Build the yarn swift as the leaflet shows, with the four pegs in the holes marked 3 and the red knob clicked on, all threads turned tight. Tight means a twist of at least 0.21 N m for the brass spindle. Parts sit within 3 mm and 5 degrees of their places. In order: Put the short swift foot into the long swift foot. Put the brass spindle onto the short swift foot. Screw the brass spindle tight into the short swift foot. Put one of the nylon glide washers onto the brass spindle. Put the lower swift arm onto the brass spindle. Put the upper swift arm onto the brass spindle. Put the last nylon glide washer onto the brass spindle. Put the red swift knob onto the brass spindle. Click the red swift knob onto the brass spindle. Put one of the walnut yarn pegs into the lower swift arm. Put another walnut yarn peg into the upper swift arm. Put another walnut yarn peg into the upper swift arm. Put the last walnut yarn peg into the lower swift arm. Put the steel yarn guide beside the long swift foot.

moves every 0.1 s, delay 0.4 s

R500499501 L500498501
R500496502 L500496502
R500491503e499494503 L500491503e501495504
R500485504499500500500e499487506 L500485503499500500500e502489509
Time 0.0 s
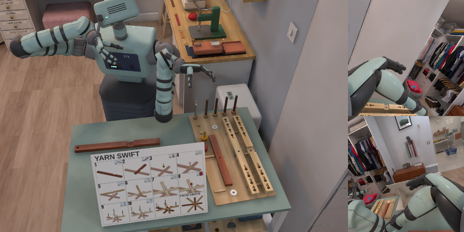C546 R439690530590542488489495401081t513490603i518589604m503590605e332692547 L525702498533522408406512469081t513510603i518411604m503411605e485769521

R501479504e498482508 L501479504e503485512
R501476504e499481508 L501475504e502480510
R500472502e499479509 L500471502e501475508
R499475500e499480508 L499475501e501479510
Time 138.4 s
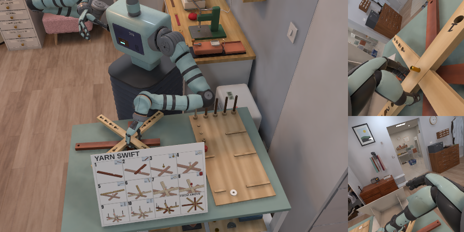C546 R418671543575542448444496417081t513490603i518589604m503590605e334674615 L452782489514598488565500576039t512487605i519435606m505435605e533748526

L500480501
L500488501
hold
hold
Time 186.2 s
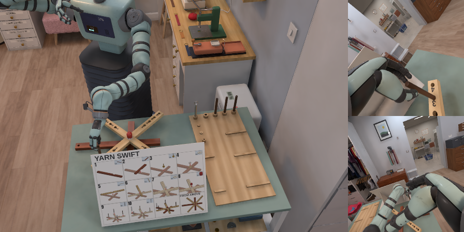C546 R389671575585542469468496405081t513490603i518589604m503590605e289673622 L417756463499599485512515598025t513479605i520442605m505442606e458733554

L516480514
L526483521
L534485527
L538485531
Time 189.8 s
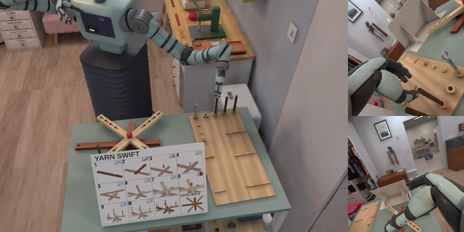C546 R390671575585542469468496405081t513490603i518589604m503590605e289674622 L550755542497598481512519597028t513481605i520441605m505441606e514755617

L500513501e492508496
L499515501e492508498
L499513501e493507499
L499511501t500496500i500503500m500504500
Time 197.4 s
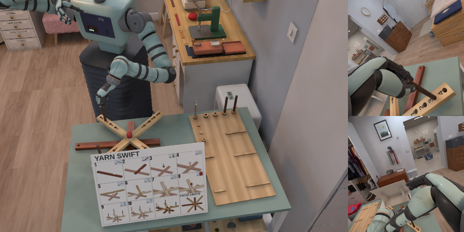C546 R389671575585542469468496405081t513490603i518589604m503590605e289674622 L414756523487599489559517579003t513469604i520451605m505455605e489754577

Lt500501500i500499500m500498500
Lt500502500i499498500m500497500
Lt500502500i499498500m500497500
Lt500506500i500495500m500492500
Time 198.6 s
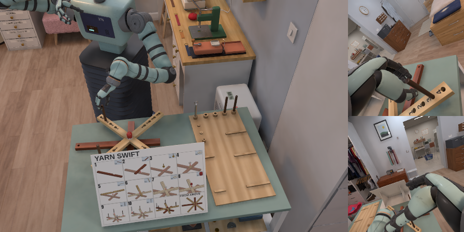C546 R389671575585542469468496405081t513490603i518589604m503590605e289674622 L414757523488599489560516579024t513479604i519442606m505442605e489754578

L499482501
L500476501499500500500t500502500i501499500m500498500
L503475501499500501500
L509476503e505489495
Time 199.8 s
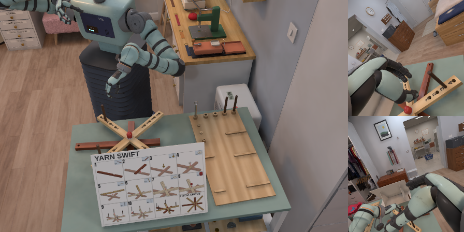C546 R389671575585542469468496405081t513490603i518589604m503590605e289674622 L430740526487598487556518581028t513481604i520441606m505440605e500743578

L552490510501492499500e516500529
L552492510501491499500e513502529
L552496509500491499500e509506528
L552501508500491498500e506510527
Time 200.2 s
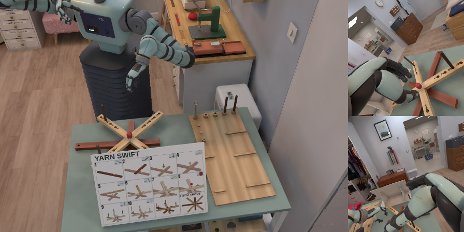C546 R389671575585542469468496405081t513490603i518589604m503590605e289674622 L453734530489598485546519587028t513481604i520441606m505440605e513741591

L552506508500491498500e502513525
L552509507500491499500e498515523
L552511507501491499500e496514520
L552512507501491499500e495513517
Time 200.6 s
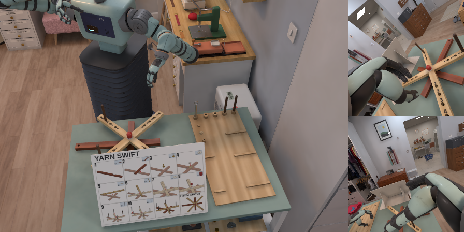C546 R390671575585542469468496405081t513490603i518589604m503590605e289674622 L475732534491598483535519592028t513481604i520441606m505440605e518743605

L552513507500491499500e495512514
L552513507500491499500e495511511
L551512507500490499500e495509507
L551513506500490499500e495507504
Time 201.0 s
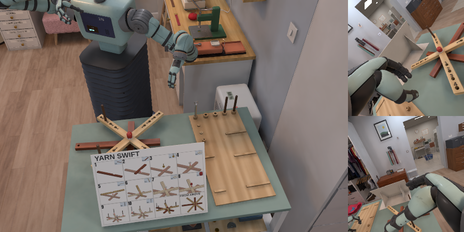C546 R390671575585542469468496405081t513490603i518589604m503590605e289674622 L498737537494598483523518596028t513481604i520441606m505440605e518749615

L552513506500491498500e495506501
L552513507500491498500e496504498
L551514507500491499500e497503496
L550515507500491499500e499501494
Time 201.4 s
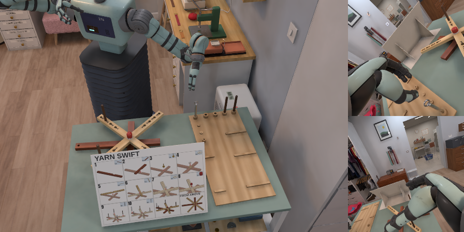C546 R390671575585542469468496405081t513490603i518589604m503590605e289674622 L521742539496598482510519598028t513481604i520441606m505440605e516754620

L547515506501491499500e500499493
L542514505501492499500e500498492
L532512505500494498500
L521511504500495498500
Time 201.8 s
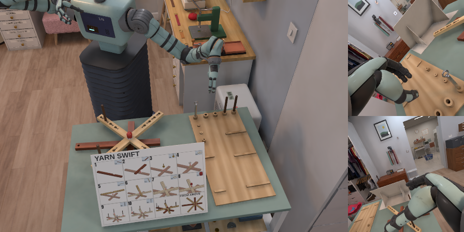C546 R390671575585542469468496405081t513490603i518589604m503590605e289674622 L544748541499598481498519598028t513481604i520441606m505440605e514755619

L510506503
hold
hold
hold
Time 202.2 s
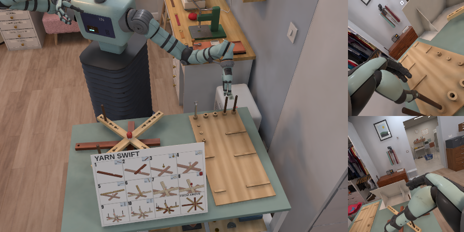C546 R390671575585542469468496405081t513490603i518589604m503590605e289674622 L560754543501598481489519598028t513481604i520441606m505440605e515754616

hold
hold
L499499501
hold
hold
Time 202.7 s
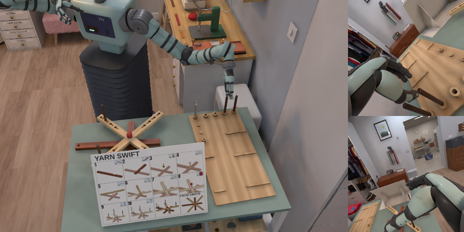C546 R390671575585542469468496405081t513490603i518589604m503590605e289674622 L562756543503598482487519597028t513481604i520441606m505440605e515754616

hold
L499505502
L499512502499500500500
L499516502
L500516502t500497500i500504500m500503500
L500512502t500495500i500506500m500505500
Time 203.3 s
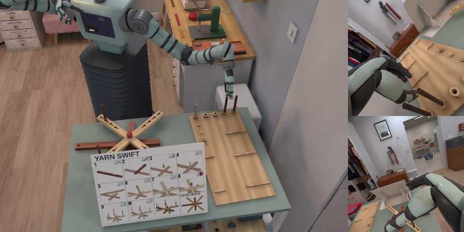C546 R390671575585542469468496405081t513490603i518589604m503590605e289674622 L562756543503598482487519597028t513481604i520441606m505440605e514754616

L499508502i500507500m500505500
L499503501t500495500i500507500m500505500
Li500507500m500505500
Lt500496500i499507500m500505500
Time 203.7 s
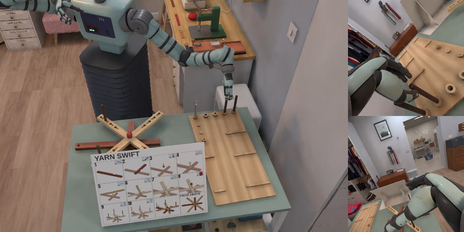C546 R390671575585542469468496405081t513490603i518589604m503590605e289674622 L562763544503598481487519597027t513481604i520442606m505440605e512758617

Lt499496500i499507500m500506500
Lt499496500i500507499m500506500
Lt500496500i500505499m500506500
Lt500498499m500501499
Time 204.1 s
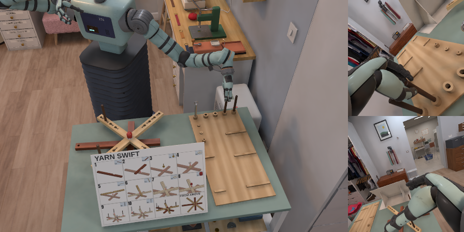C546 R390671575585542469468496405081t513490603i518589604m503590605e289674622 L562765544502598481487519597014t513475604i521450606m505447605e511759617

Lt501493498i499503499m500502498
L499496502t501489496i498504498m500504497
L499493502t501490497
L500488501t501494498i499503499e502496496
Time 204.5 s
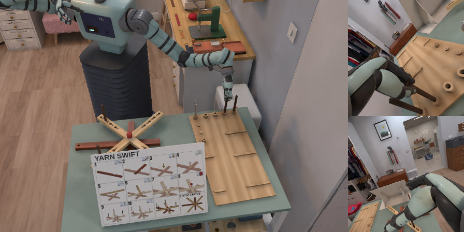C546 R390671575585542469468496405081t513490603i518589604m503590605e289674622 L562765544503598481487519597005t513472605i520457606m505452606e511759617

L500484501m499505498
L499483501
L499484501
L500489501
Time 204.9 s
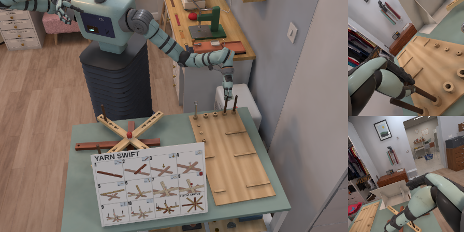C546 R390671575585542469468496405081t513490603i518589604m503590605e289674622 L562764544503598481487519597003t513470604i520458605m506451605e511758617

hold
hold
hold
L493491497
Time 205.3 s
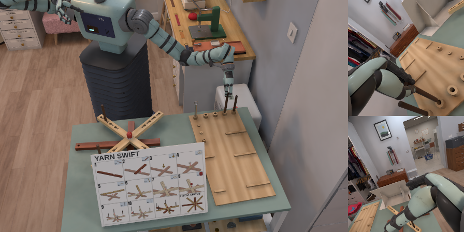C546 R390671575585542469468496405081t513490603i518589604m503590605e289674622 L562758544503598481487519597003t513471604i520459605m505452605e513756617

L486484491
L477480483t499494498i500501499
L470478477t499493498i500502499m500505498e499496486
L465478473t500492498e498495482
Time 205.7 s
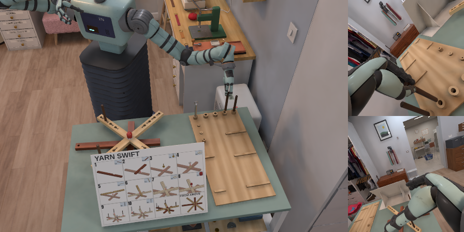C546 R390671575585542469468496405081t513490603i518589604m503590605e289674622 L561757543502598481487519597003t513471604i520459605m505452605e514755617

L463479471501500500500t500491497m500506497e499493481
L462481471e500492480
L462482471501500500500e498491478
L461485470e496491476
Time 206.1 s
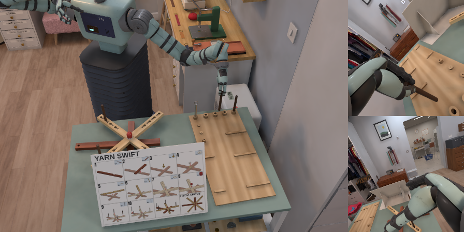C546 R390671575585542469468496405081t513490603i518589604m503590605e289674623 L551749535503598481487519597003t513471604i520459605m505452605e514754613

L460488469e494491476
L460494469500500501500e492493475
L461498468501500500500e489495474
L461501467e485496473
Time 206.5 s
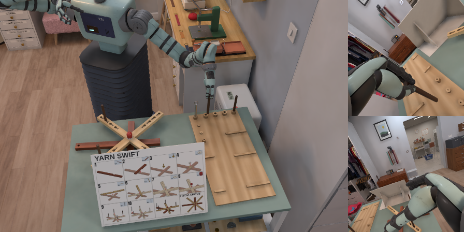C546 R390671575585542469468496405081t513490603i518589604m503590605e289674622 L534742521503599483487517598002t513470604i520459605m505452605e513750604

L461503466e483497473
L462504467e481498473
L463505467e478498473
L462506466
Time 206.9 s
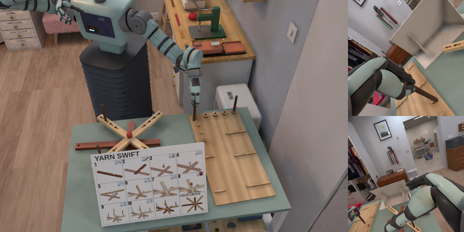C546 R390671575585542469468496405081t513490603i518589604m503590605e289674622 L517741506504599485486515598002t513470604i520459605m505452605e510747593

L462507466
L462508466
L463508467
L465509469
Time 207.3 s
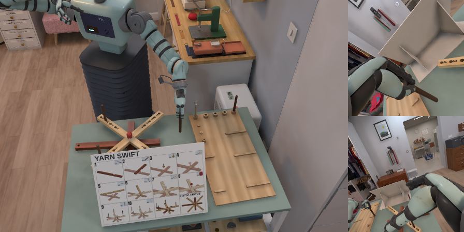C546 R390671575585542469468496405081t513490603i518589604m503590605e289674622 L501743491504599485486515598002t513470604i520459605m505452605e502745581

L469509472t499492498m499508497
L476508479
L484507487
L492504495
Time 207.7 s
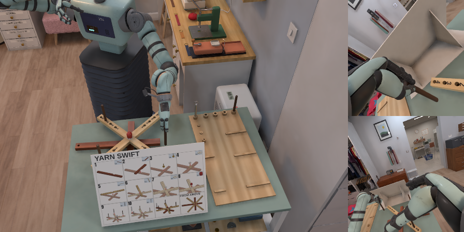C546 R389671575585542469468496405081t513490603i518589604m503590605e289674622 L485747475503599485486515598002t513470604i520459605m505452605e491742570

hold
hold
hold
hold
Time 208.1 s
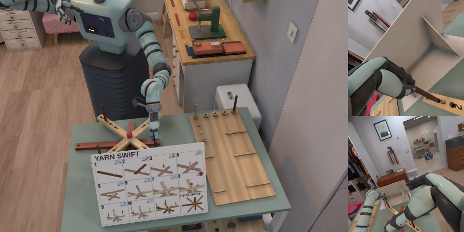C546 R389671575585542469468496405081t513490603i518589604m503590605e289673622 L476751466503599485486515598002t513470604i520460605m505452606e482739564

L500500501
L502502502
L502503502
L501502502
L500502502
